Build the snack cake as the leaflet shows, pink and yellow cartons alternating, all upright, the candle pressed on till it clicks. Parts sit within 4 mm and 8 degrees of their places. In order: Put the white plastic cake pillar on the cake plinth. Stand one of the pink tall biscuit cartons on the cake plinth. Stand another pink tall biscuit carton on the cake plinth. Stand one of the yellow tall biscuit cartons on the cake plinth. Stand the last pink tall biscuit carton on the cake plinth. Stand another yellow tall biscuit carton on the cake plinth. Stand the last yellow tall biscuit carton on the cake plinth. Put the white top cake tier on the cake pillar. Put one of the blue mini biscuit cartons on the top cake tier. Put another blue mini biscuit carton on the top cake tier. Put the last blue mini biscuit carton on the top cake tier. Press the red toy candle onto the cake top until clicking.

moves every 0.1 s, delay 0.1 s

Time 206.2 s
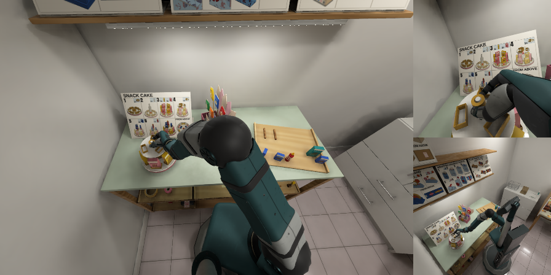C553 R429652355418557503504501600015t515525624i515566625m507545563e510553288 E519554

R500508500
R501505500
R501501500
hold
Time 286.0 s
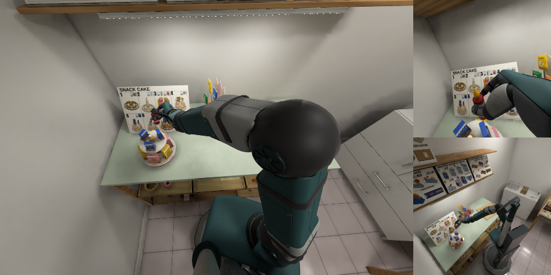C556 R437620360419558507509500600011t515530624i515565625m507545562e526538276 E518556

R470522482500494500500
R482519489
R492513495500498500500
R497506498
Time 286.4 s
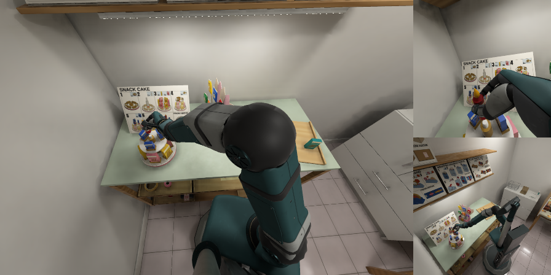C556 R428628355419558502503500600011t515530624i515565625m507545562e519541279 E518556

hold
hold
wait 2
R500505499
R499511499500499499500
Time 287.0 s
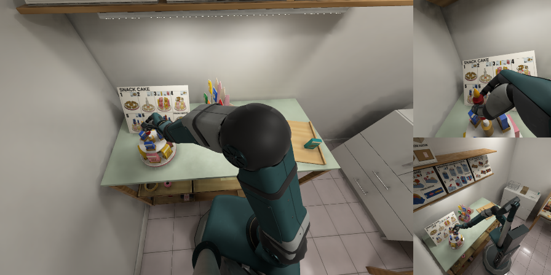C556 R428629355419558502502500600011t515530624i515565625m507545562e518542280 E518556

R499513499
R499511500
R500507500
hold
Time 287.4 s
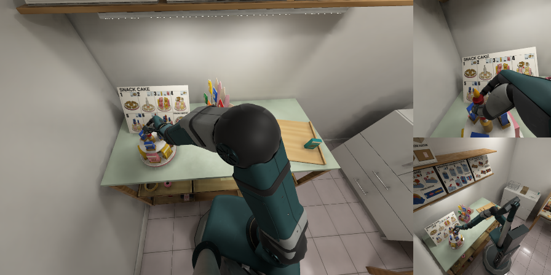C556 R427634354419559501502500600011t515530624i515565625m507545562e516544281 E518556

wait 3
R501501500t502519494i503481494m500500501
R501502500501500500500t502524491i504476491
R500504500502500500500t502525491
R500504500t503526491i505474490
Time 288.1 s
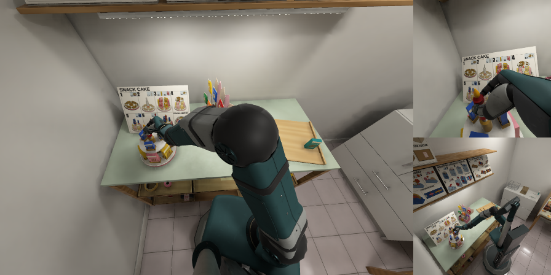C556 R427635354419559502501499600010t515530624i515565625m507545563e516544282 E518556

R500505500
R500504500500500500500
R500504500
R500505500t508524491i493475489m500500499
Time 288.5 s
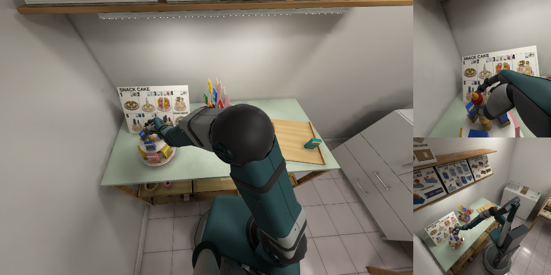C556 R427636355419559502501498600007t512532624i527562626m507545563e515545283 E518556

R500507500
R500508500t510524491i493474488
R500509500
R500501500500500500500
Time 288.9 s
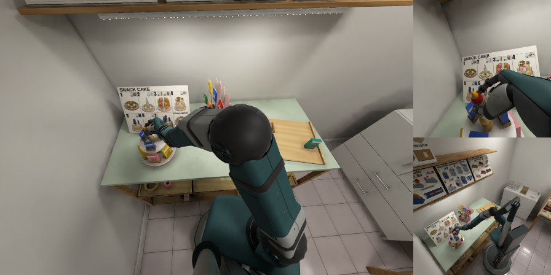C556 R427638355419559502501498600009t519531624i515564625m507545562e514546283 E518556

R499496501500500500500i504476490
hold
hold
Rt499526490i504476491
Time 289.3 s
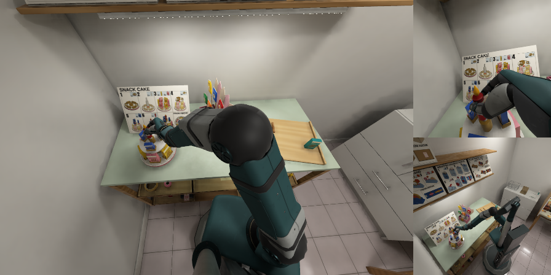C556 R427636355419559502501498600009t521531624i515563625m507545562e515545283 E518556

hold
hold
hold
Rt498525490
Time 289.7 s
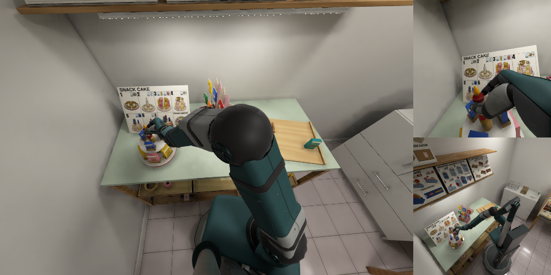C556 R427636355419559502501498600009t521531624i515564625m507545562e515545283 E518556

hold
hold
hold
R500497499501499500500
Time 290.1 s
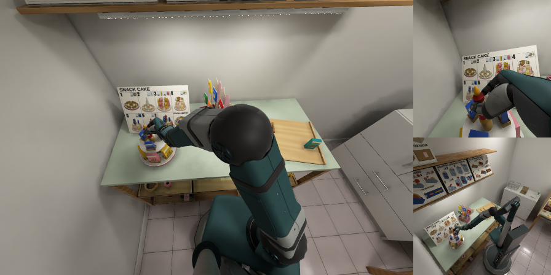C556 R427636355419559502501498600009t520531624i515564625m507545562e515545283 E518556

R500495498502499499500
Rt498524491i505475490
hold
R500499500
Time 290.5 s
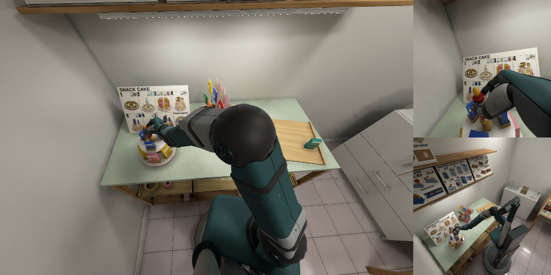C556 R427635354419559502500496600008t515531624i521564626m507545562e516544282 E518556

hold
Rt506523491i497474488
Rt509523492
hold
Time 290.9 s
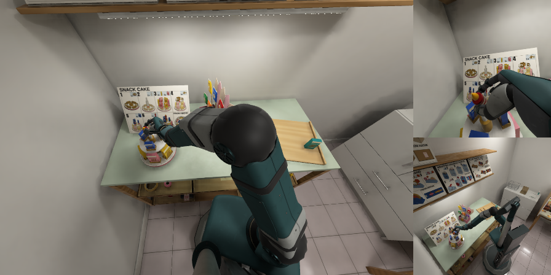C556 R427635354419559502500496600006t511532623i527562625m507545562e516544282 E518556

Rt511524491i493475489
Rt512522492i493476490
R500498500t512519493i493478491
R500496500t510518494i497480493
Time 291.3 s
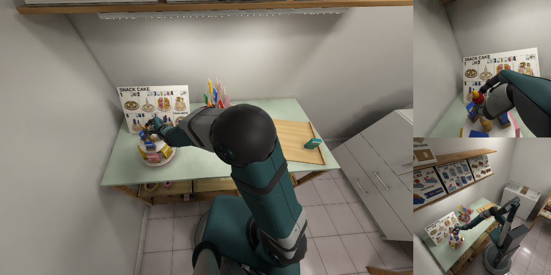C556 R427635354419559502500496600009t519530624i515564625m507545562e516544282 E518556

R500496500t502517495i502485495
Rt498515495
Rt496512497i501489497
Rt495507498i501493498
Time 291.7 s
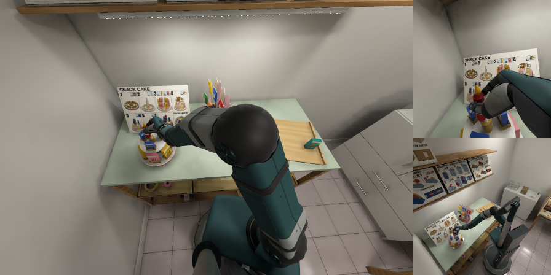C556 R427634354419559502500496600009t522531624i515564625m507545562e516544281 E518556

Rt495505499i501494499m500500501
Rt496506498
Rm500500502
Ri501493498
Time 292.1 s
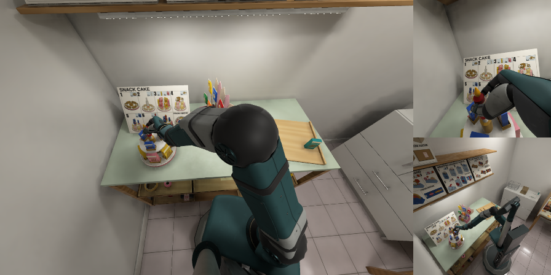C556 R427634354419559502500496600010t517530624i515565626m507545563e516544281 E518556

hold
hold
hold
R501502500499500500500
R501503500498501500500t500507499i501492498
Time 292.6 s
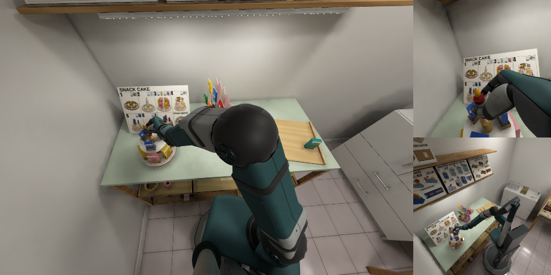C556 R427634354419559502500496600010t516530624i515565625m507545564e516544281 E518556

R500504500m500500499
R500504500t500508498
R500505500i501491498
R500505500
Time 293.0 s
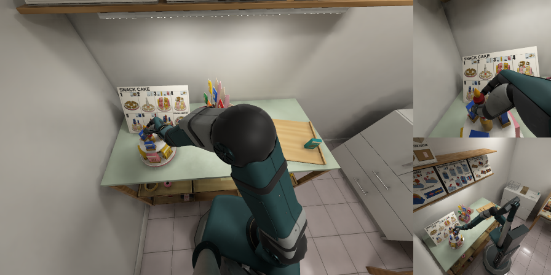C556 R427636354419559502501498600010t516530624i515565625m507545563e515545282 E518556

R500504500t500509498
R500504500
R501504500i502490497
R501504500
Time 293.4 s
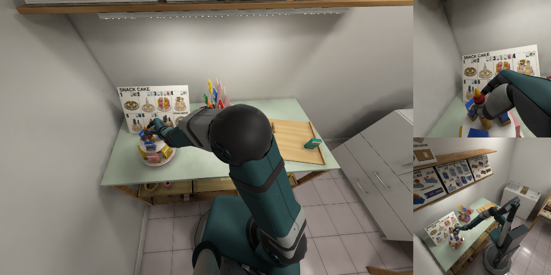C556 R427638354419559502501498600010t516530624i515565626m507545563e515545283 E518556

R500504500
R500504500t500510497
hold
hold
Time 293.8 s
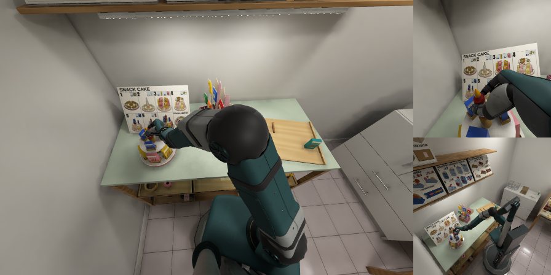C556 R427639354419559502501498600010t516529624i516564625m507545563e514546284 E518556

hold
hold
hold
hold
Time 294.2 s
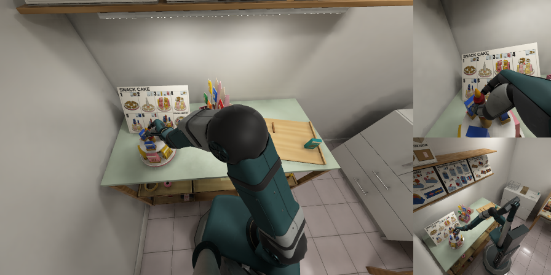C556 R427639354419559502501498600010t516530624i516564625m507545563e514546284 E518556

hold
hold
R500501500t501515496i502485496
R500503500t501516495i502484495
R500504500t501517495
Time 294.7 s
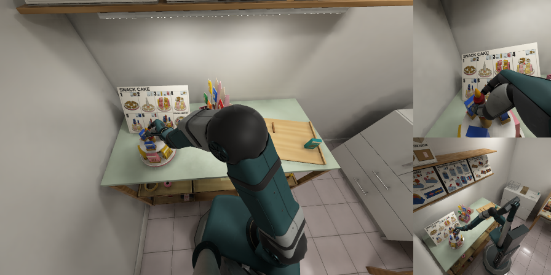C556 R427640354419559502501498600009t516530624i516564625m507545563e514546284 E518556

R501505500t500517495i502483494
R501506499t500519494i503481493
R501508499t500521493i504479492
R500509500499500499500t500522493
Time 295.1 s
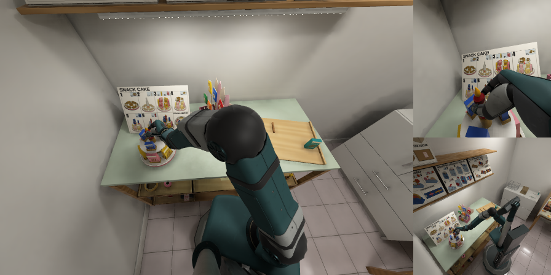C556 R427641354419559502501498600009t518530624i516563625m507545563e513547285 E518556

R500510500
R500511500t498521493i502479492
R500500500500500500500
hold
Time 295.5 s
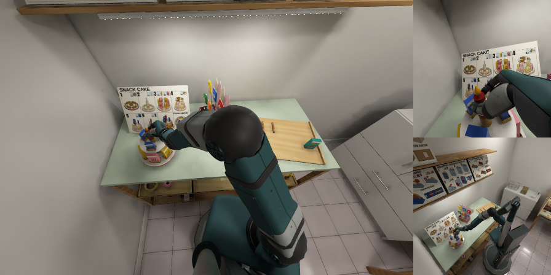C556 R427642354419559502501498600000t517538622i517555622m507545563e513547285 E518556

R501495501500500500500i502488496
Rt499514495
hold
R501499500t500516494i501487495
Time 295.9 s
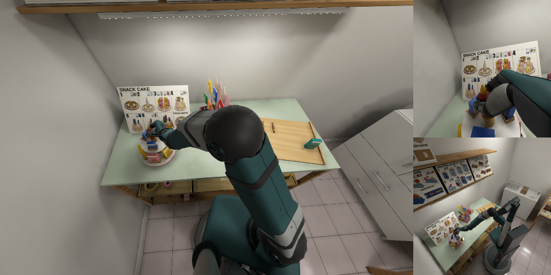C556 R427641354419559502501498600000t517538623i518554623m507545563e513547284 E518556

Rt499514495i500490496
R499499500t499511497i500492497
R497500500500499499500t499509497i501493497
R496500500t500508497i501494498
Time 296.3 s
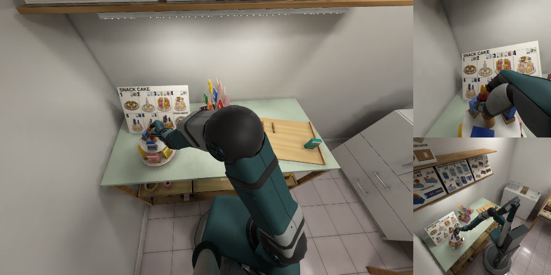C556 R426641354419559501500498600000t516537623i517555623m507545563e513547284 E518556

R496500501i501495498
R496499501t500508498
R496499500t500507498i501496499
R498499500
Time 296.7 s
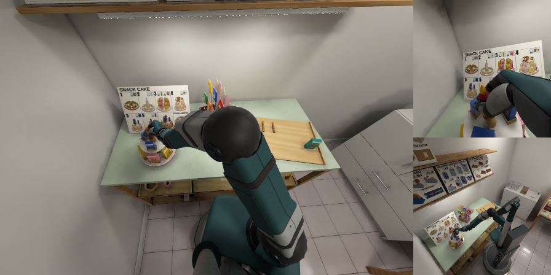C556 R424641354419559500499499600000t515537623i517555623m507545563e512548285 E518556

R500499500500500500500
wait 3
R501498500t501507498
R501497500
R500496500
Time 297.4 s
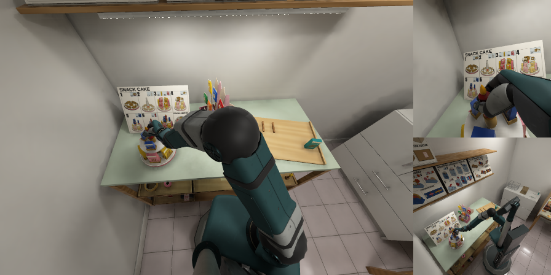C556 R424641354419559500499499600000t515537623i517555624m507545563e512548285 E518556

R500496500
hold
hold
hold
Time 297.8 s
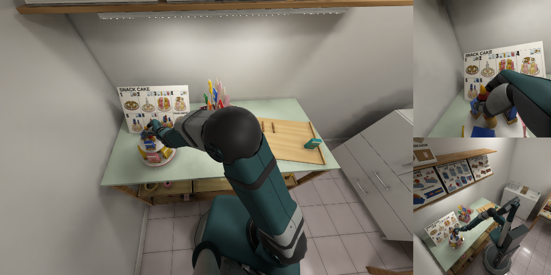C556 R423640354419559500499499600000t515538623i517555624m507545563e512548284 E518556

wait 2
R501501500500502505500
R501503500501503510500
R501504500501503512500
R501503500500503511500
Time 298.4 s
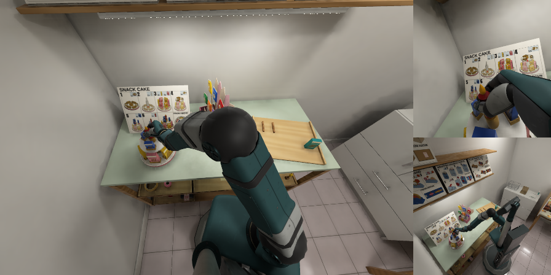C556 R423641355413550504503498600000t515538623i517555624m507545563e510550286 E518556

R501502499500502507500
Rt502507498
hold
hold
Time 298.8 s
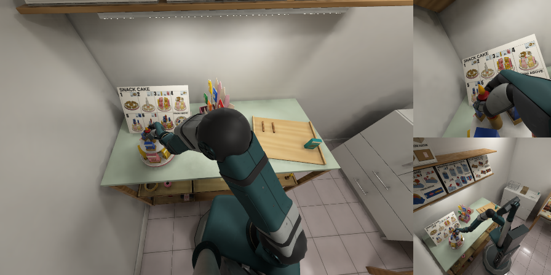C556 R423641354410544505505498600000t516539623i517555624m507545563e509551287 E518556

hold
Rt501503499i500498499
Rt499500500i500499500
Rt500498500i500502500
Rt500496500i500504500
Rt500488500i499512500m500500502
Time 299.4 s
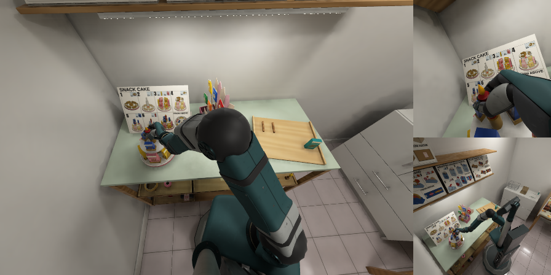C556 R423641354410544505505498600000t515536623i517557624m507545563e509551287 E518556

Rt500482500i499517501m500499505
Rt500486501m500500506
Ri499507501m499500506
Rm499500506
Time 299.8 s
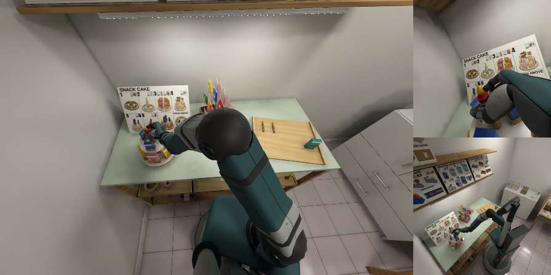C556 R423641354410544505505498600024t515520624i516573625m507544569e509551287 E518556

Ri500501500
R505500500i500501500m500499503
R513499501500502500500m500500502
R521497501499503499500
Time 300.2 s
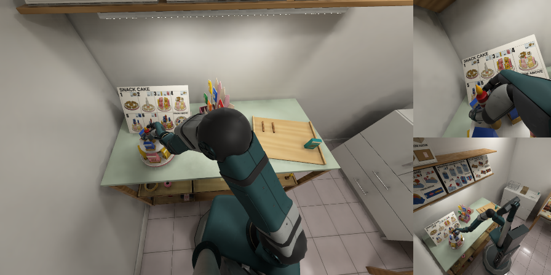C556 R425641355411544506505498600026t515519624i515575625m506543574e511550287 E518556

R526496502499503497500
R527497503499503496500
R527498505499503495500
R526500507499503494500
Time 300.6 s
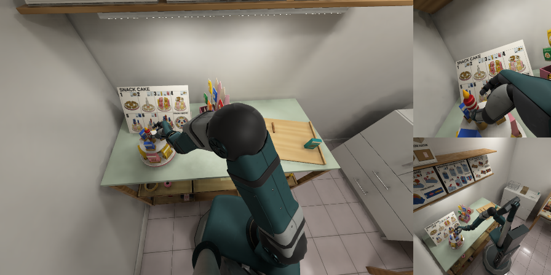C556 R436640356413548509510499600026t515519624i515576625m506544574e516546285 E518556

R525504509498503494500
R519509508499503496500
R511514506
R505512503
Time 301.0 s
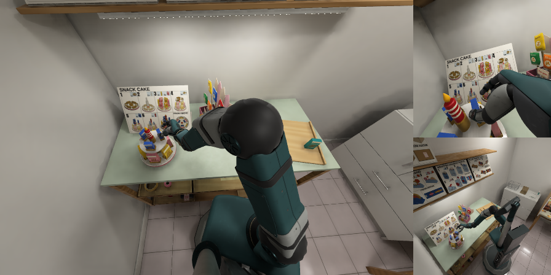C556 R445643359417554511514500599026t515519624i515576625m506544574e519545286 E518556

hold
R501501500
hold
hold
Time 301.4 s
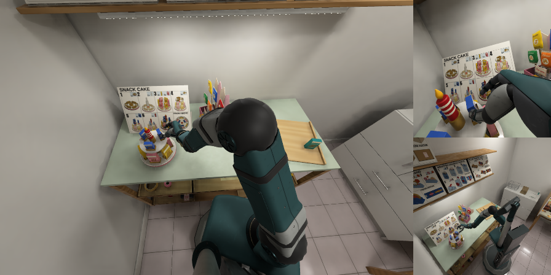C556 R445645359417554512514500599026t515519624i515576625m506544574e518546287 E518556

hold
hold
R510495497500501500500
R520490493500502500500
R528484487500503500500
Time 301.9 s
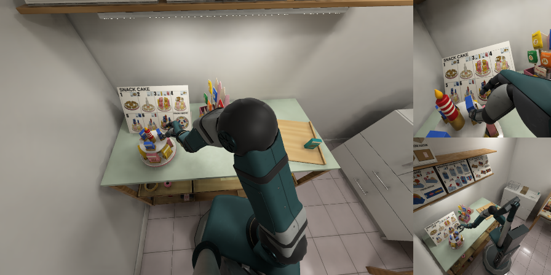C556 R448644358417554513515500599026t515519624i515576625m506544574e521543285 E518556

R532482481500503500500
R533482476
R531483473500502500500
R529484471
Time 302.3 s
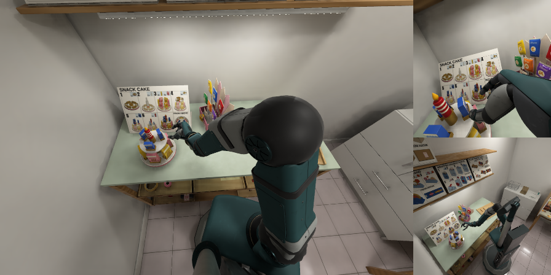C556 R462637350417554516519500598026t515519624i515576625m506544575e531535275 E518556

R527485472499501500500
R521488477
R514492483
R507496491500500500500
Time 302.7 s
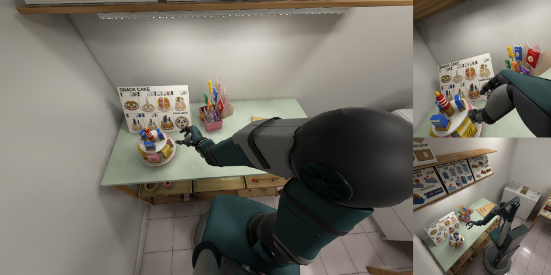C556 R472631340418554517520500598026t515519624i515576625m506544575e540531264 E518556

hold
hold
hold
hold
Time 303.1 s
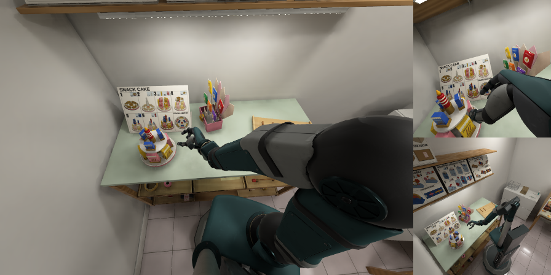C556 R473630338418554517520500598026t515519624i515576625m506544575e540530263 E518556

hold
hold
hold
hold
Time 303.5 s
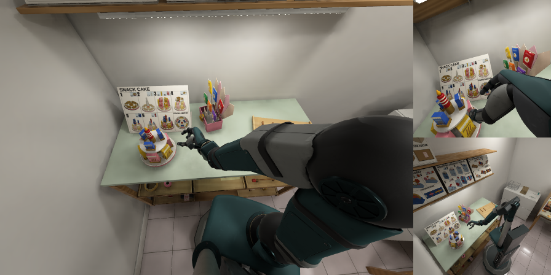C556 R473630338418554517520500598026t515519624i515576625m506544575e540530263 E518556

hold
hold
hold
hold
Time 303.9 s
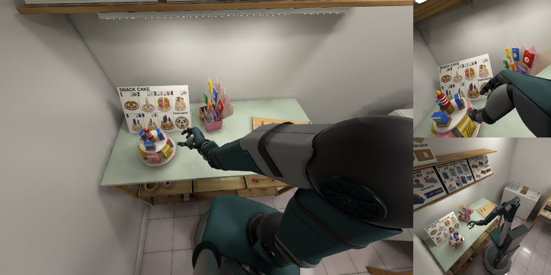C556 R473630338418554517520500598026t515519624i515576625m506544575e540530263 E518556

done
